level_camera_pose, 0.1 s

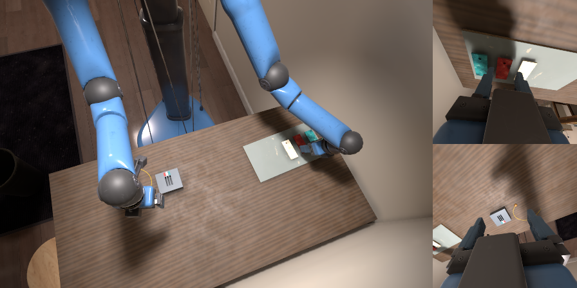R -170 715 101, 0 100 0, -100 0 -4, 94. L 427 884 359, -14 94 31, -92 -1 -39, 48. Base. Camera 951, 5 92 38, 100 -6 0
R458679275500600500400500496094 L607721340486594531408499461048 B500500500

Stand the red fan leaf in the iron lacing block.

R457679275 L608723340487594532408500461048
